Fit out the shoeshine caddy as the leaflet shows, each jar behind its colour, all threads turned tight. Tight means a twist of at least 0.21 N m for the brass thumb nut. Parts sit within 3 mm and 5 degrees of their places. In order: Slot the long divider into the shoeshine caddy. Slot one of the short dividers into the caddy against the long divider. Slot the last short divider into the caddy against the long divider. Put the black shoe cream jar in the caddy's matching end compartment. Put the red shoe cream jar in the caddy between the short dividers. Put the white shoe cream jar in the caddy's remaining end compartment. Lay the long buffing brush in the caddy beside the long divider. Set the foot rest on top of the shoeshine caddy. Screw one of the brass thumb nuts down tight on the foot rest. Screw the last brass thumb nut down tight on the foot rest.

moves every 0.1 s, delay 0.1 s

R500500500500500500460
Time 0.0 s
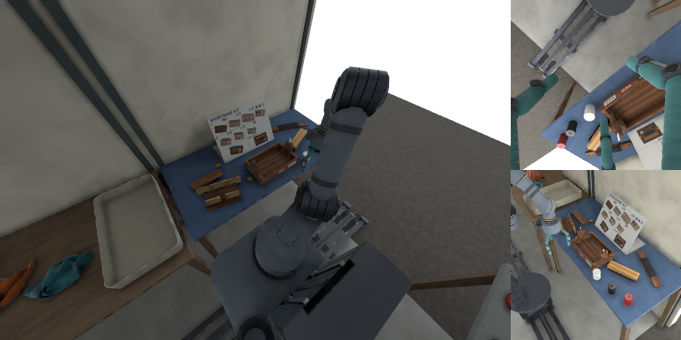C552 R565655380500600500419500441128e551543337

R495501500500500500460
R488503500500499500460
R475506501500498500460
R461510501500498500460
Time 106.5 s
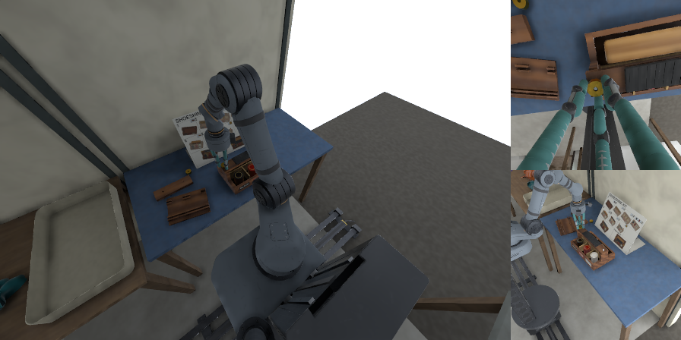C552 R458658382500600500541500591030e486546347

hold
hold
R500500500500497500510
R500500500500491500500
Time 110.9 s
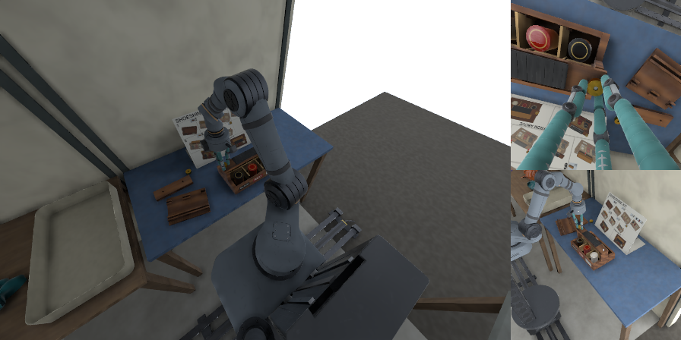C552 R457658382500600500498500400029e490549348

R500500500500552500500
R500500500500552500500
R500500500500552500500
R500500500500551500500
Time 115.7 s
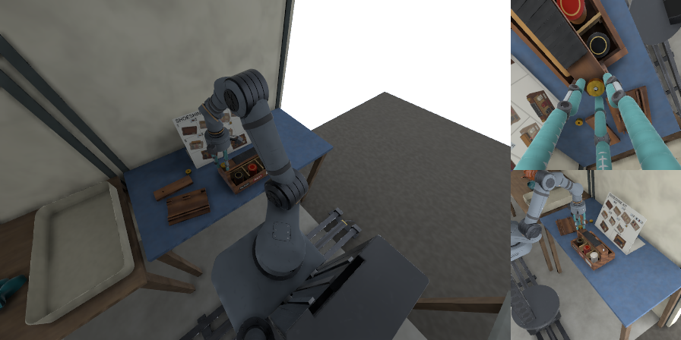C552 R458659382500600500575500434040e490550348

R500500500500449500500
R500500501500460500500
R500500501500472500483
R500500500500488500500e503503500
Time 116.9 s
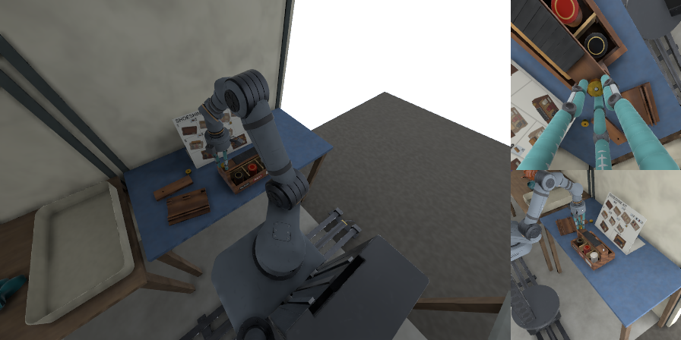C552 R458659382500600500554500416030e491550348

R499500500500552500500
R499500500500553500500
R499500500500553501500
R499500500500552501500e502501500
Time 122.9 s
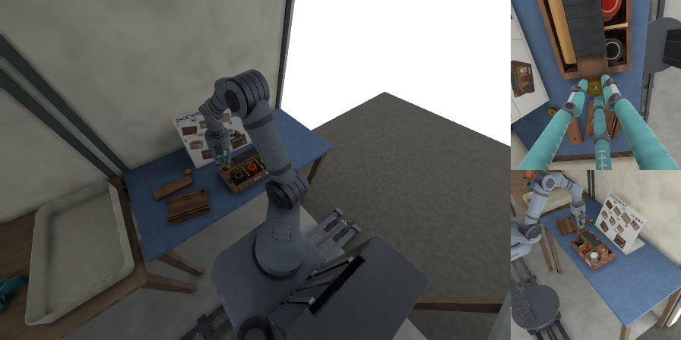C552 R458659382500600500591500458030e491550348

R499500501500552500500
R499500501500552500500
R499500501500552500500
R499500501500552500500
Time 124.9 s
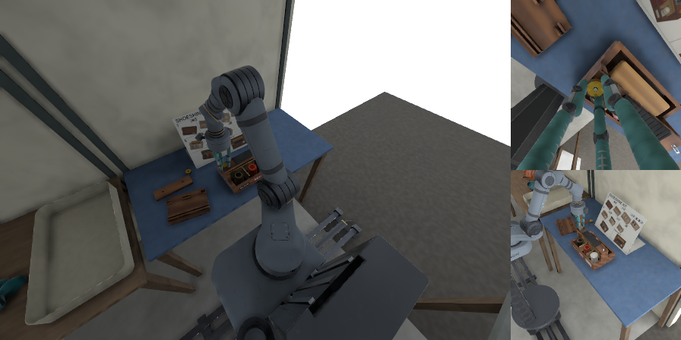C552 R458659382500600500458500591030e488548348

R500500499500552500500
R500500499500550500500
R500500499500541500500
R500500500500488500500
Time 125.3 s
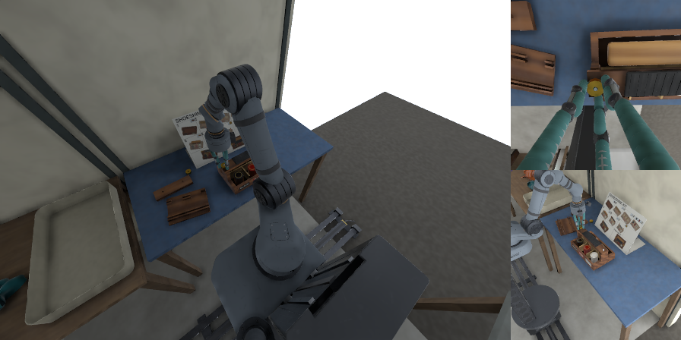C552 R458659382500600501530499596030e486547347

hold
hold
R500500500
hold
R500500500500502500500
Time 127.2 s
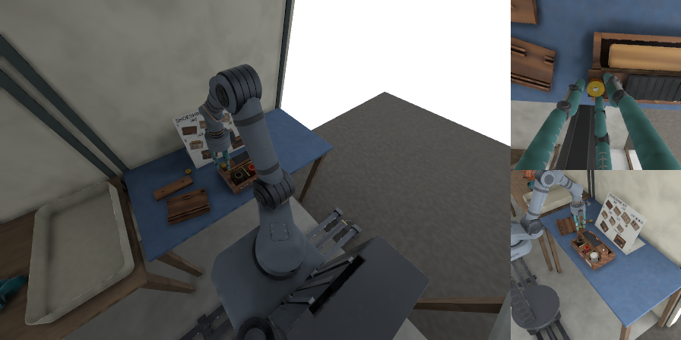C552 R458659382500600500514500599041e486547347

R499485500
R494475501
R486472503500499500517
R471487507500497500500
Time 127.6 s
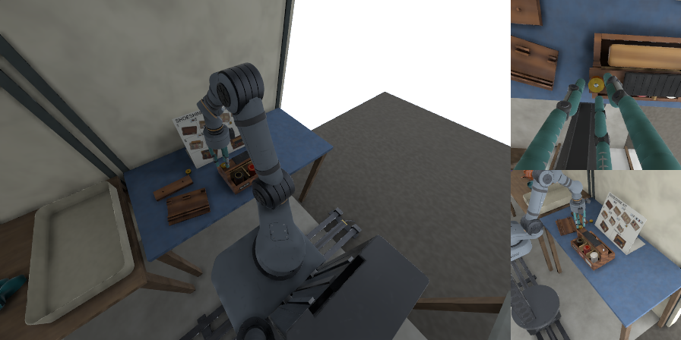C552 R457653382500600501514499599041e487545345

R459508511500495500500
R453523513499494499500
R453528512500494500500
R455528511501494501500
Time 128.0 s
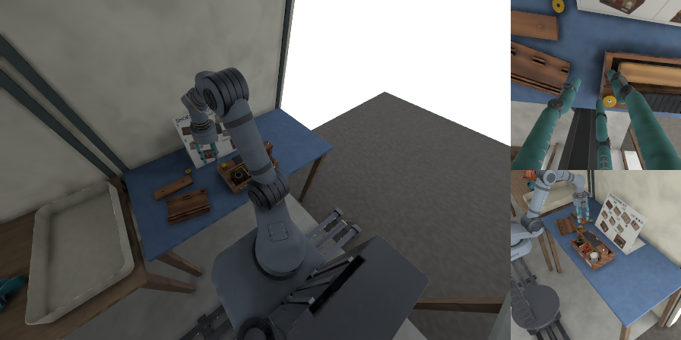C552 R441653386500600500508500600058e476550349

R456528511501494501500
R455529512500494501500
R455529512501494501500
R455529512501494501500
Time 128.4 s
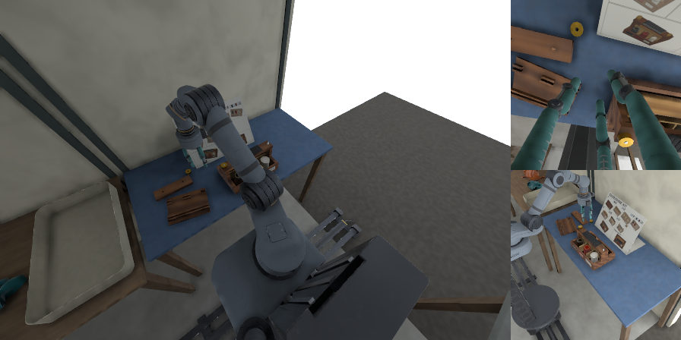C552 R422665391500600499499501600058e459564356

R456528512501494501500
R460529511501494501500
R466530509501495501500
R479525506
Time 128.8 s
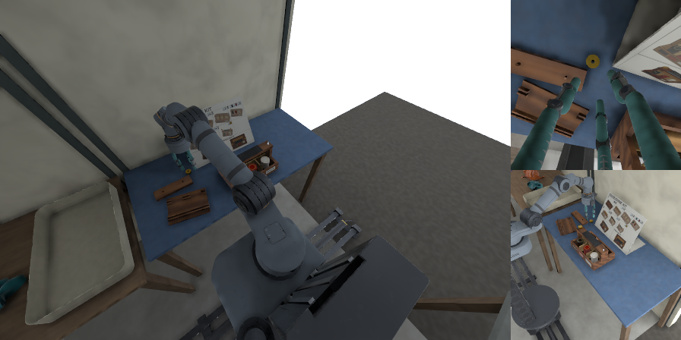C552 R404678396501600499490501599058e445583359

R490518504
R497509503
R499503501
R500501500
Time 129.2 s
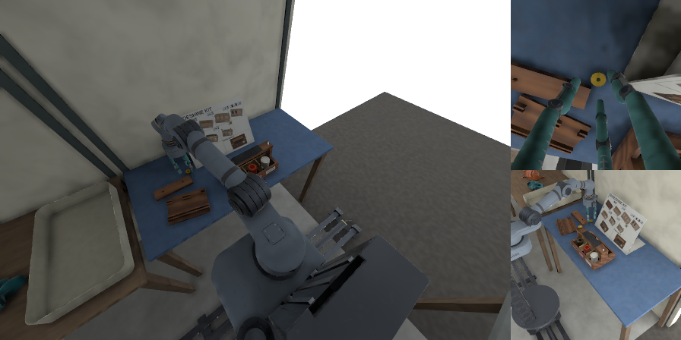C552 R398686397500600500488500599058e440593360

hold
hold
R500504502
R500508503
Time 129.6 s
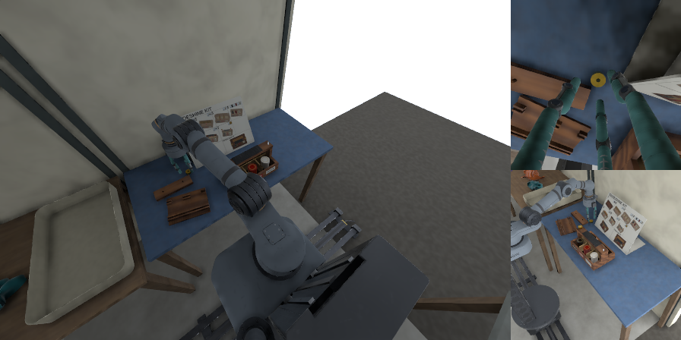C552 R398686397500600500488500599058e440593360

R500514503
R500517503
R500516502
R500511500500500500465
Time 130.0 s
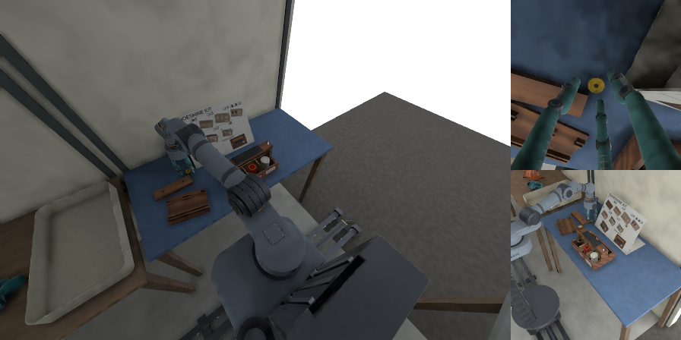C552 R399692399500600500488500599058e439598361

R499505500
R500502500
R500501500
hold
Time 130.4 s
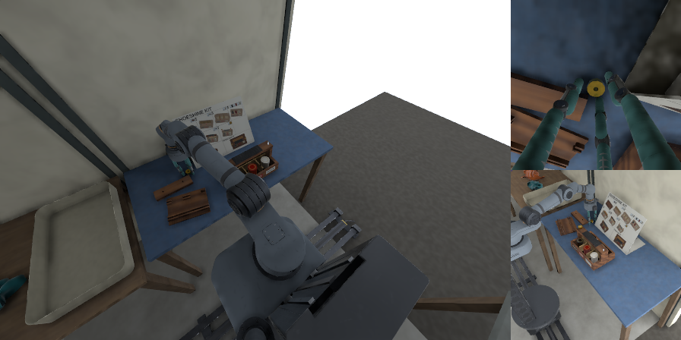C552 R399694399500600500488500599043e439600361

hold
hold
R500493500
R501485500
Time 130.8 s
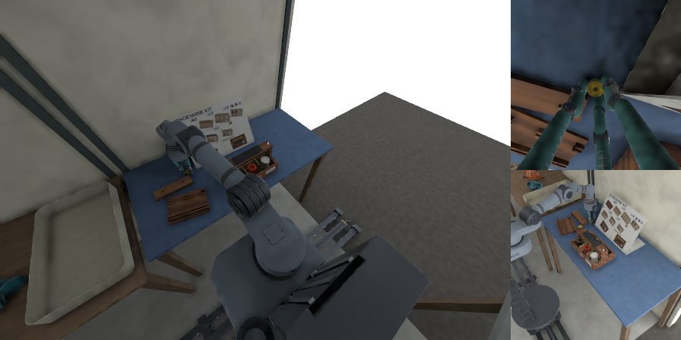C552 R398694399500600500488500599030e439600361

R505473501
R511464502500498500500
R520463504500490500500
R528467506500480500500
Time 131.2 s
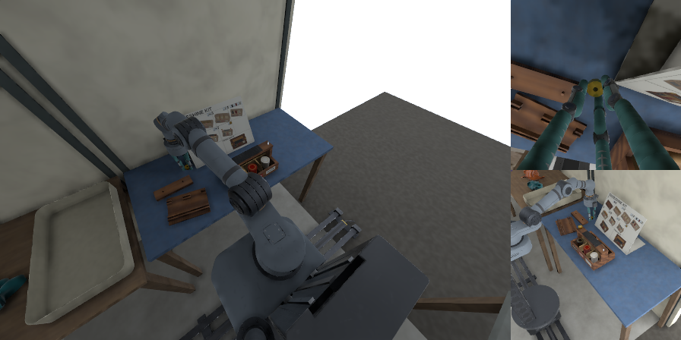C552 R402682400500600500485500599029e442591361

R534476507499471499500
R538482508499466499500
R541487508500464499500e533479506
R542488509500464500500
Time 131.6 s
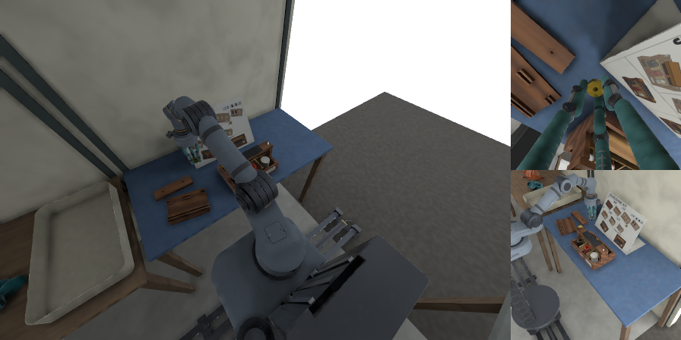C552 R416672403500600500444500583029e452577362

R543489509499464500500
R542489509499464500500
R542490508500464499500
R542490509500464499500
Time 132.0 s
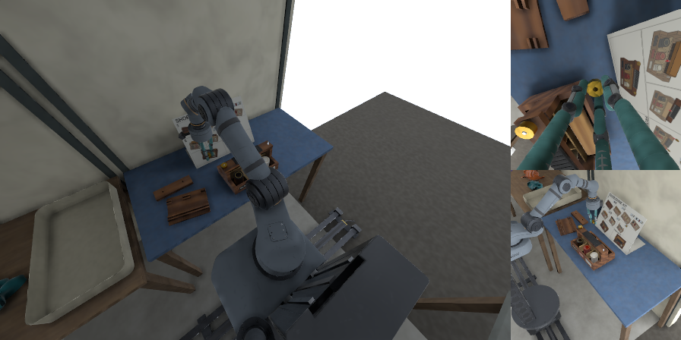C552 R434667406499600500410499543029e467569365

R542490509500464499500
R542489509499464500500
R542489509499464500500
R542489509500464499500
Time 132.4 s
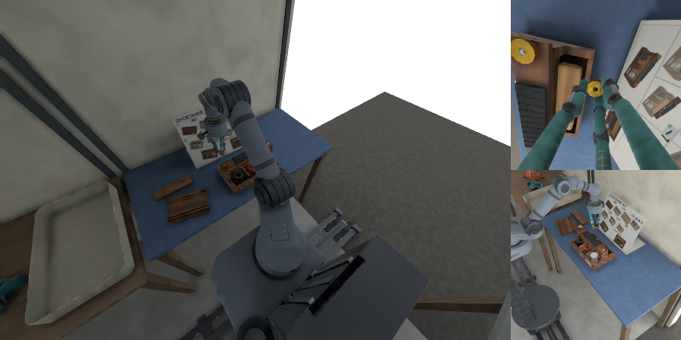C552 R452663410500600500400500491029e480563366

R541490509500464499500
R541490509500464499500
R543490509500464500500
R543489509500463500500
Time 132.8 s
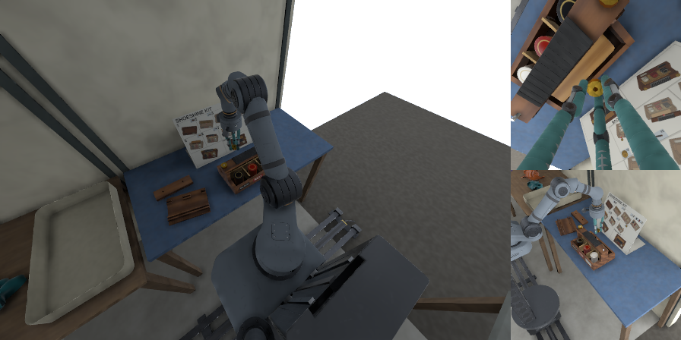C552 R470658414500600500419500441029e492560366

R542489508500464500500
R541489509500463499500
R542490509500464499500
R542490509500464499500
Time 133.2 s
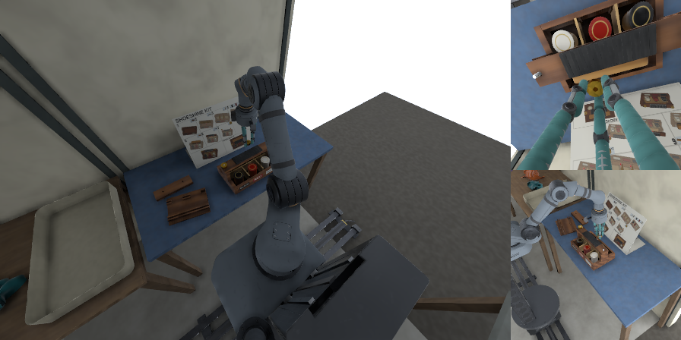C552 R488654418500600500461500408029e504557366

R542489509500464500500
R542490509500464500500
R539493509500466500500
R535498508500470499500
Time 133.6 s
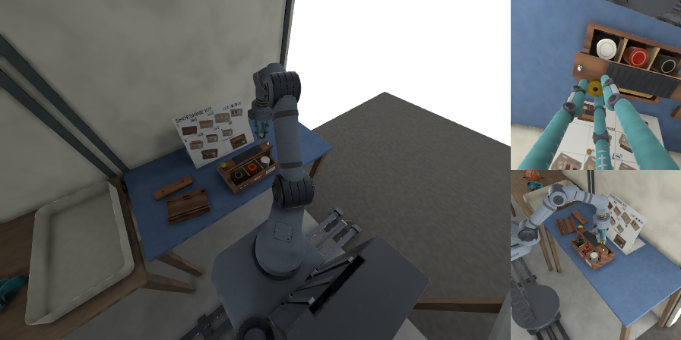C552 R506650422500600500512500401029e515557367

R522505505500482499500
R509510502
R502508500
hold
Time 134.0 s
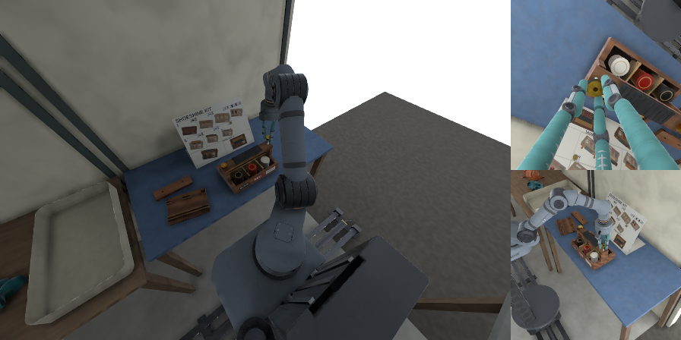C552 R514652424500600500534499406029e521559369

R500500500
hold
hold
R499502500
R499505500
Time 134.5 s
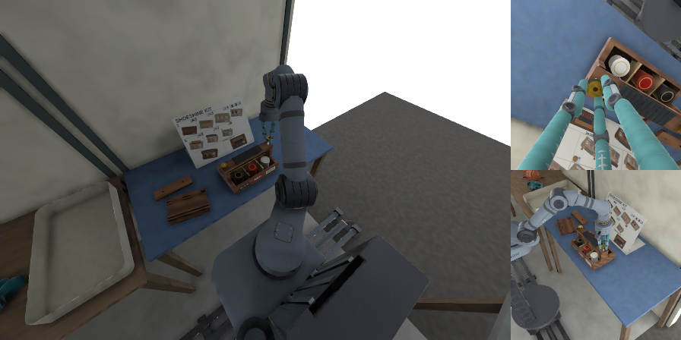C552 R514652424500600500534500406029e521559369

R499506500
R499505500
R499505500
R500505499
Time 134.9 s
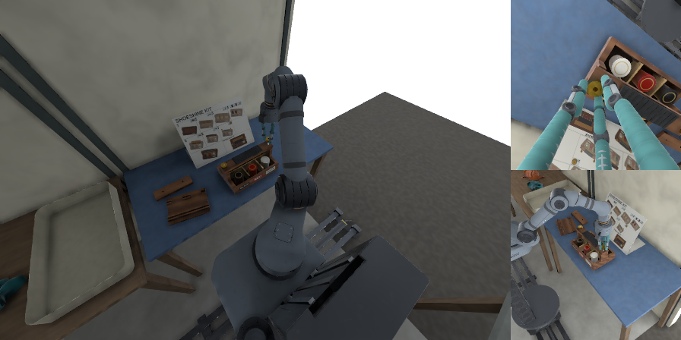C552 R514654424500600500534500406029e520560369

R500505499
R500505500501499501500
R500505501
R500505500500500500500
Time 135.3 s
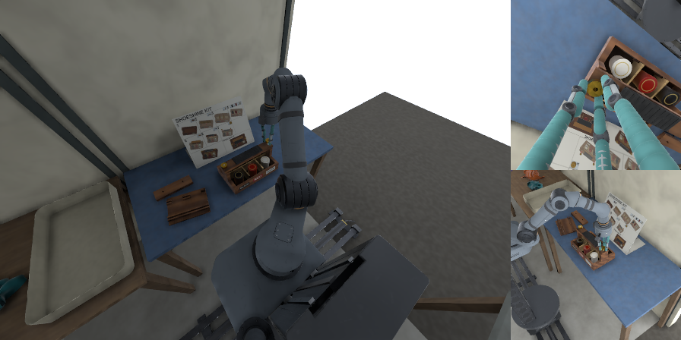C552 R514657424500600500534500406029e521560370

R500505500
hold
R500500500
hold
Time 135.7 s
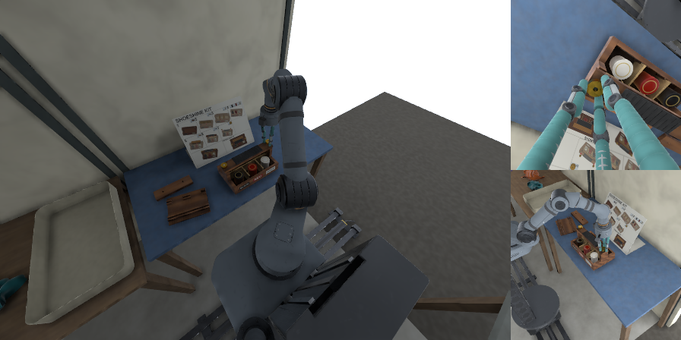C552 R514658424500600500534500406029e521561370

hold
hold
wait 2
R500500500500510500500
R500500500500521500500
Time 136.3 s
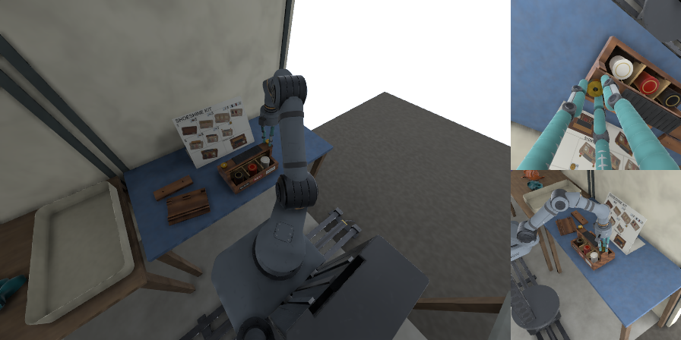C552 R514658424500600500533500406029e521561370

R500500500500536500500
R500500500500547500500
R500500500499553500500
R500500500499551500500
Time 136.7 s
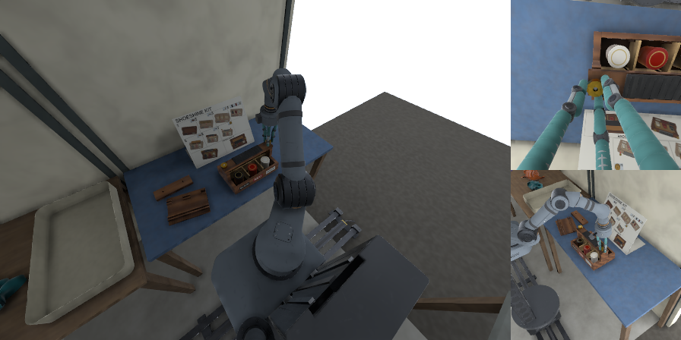C552 R514658424500600500476500403029e520560370

R500500500500539500500
R500500500500526500500
R500500499500520500500
R500500499500518500500
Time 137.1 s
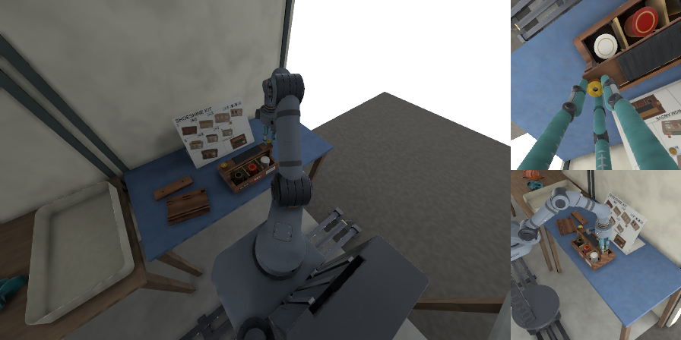C552 R514658424500600500431500428029e519560371

R500500499500517500500
R500500499500520500500
R500500499500533500500
R500500499500546500500
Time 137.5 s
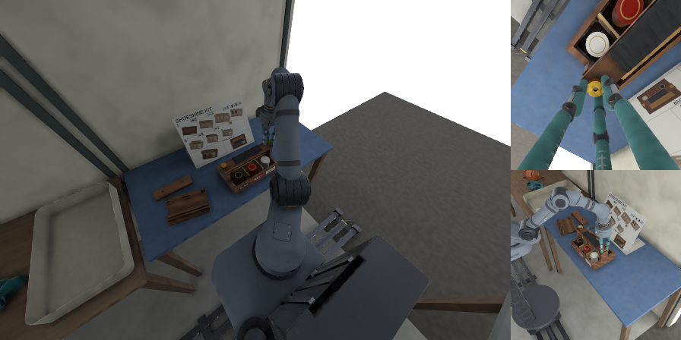C552 R514658424500600500412501452029e518559370

R500500499500552501500
R500500499500551501500
R500500499500539500500
R500500499499527500500
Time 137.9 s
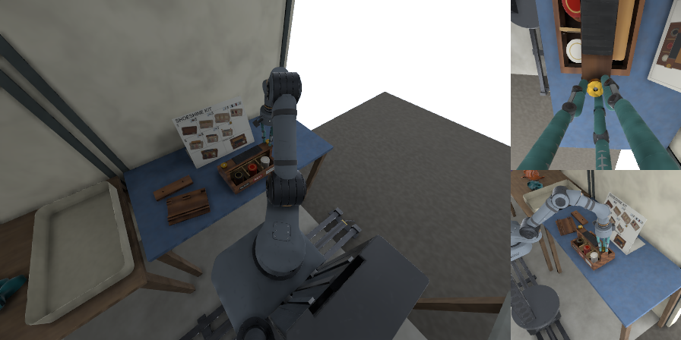C552 R514658424500600500402500522029e517559371

R500500499500520500500
R500500499500518500500
R500500499500517500500
R500500499500520500500
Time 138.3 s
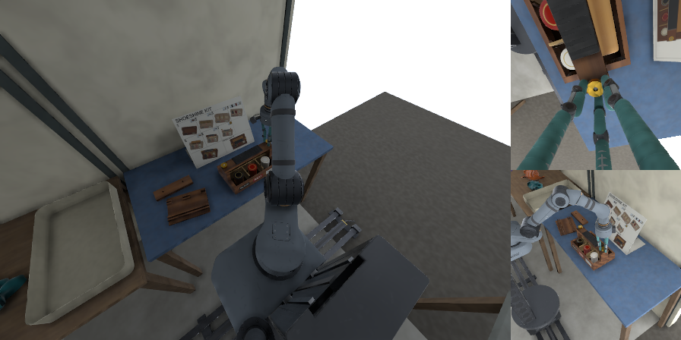C552 R514658424500600500413500550029e516559371

R500500499499533501500e502501500
R500500499500546501500
R500500499500552500500
R500500499499553500500
